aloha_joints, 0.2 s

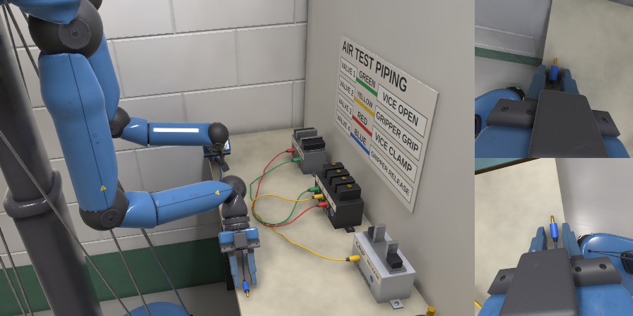R joints -16 -9 90 -39 -98 113, 341 -284 19, -8 -67 -74, -99 13 0, 30. L joints -7 -4 85 -42 -83 96, 418 326 20, 8 67 -74, 99 -12 0, 30. Torso joints 830. Base. Camera 165 -953 770, 22 83 -51, 96 -28 -5
[-0.117, -0.067, 1.488, -0.741, -1.456, 1.670, 0.32, -0.280, -0.151, 1.568, -0.676, -1.718, 1.980, 0.32, 0.830, 0.000, 0.000, 0.000]

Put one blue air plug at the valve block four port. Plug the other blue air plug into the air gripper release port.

[-0.117, -0.065, 1.485, -0.742, -1.456, 1.671, 0.00, -0.278, -0.151, 1.567, -0.676, -1.716, 1.979, 0.01, 0.830, 0.000, 0.000, 0.000]
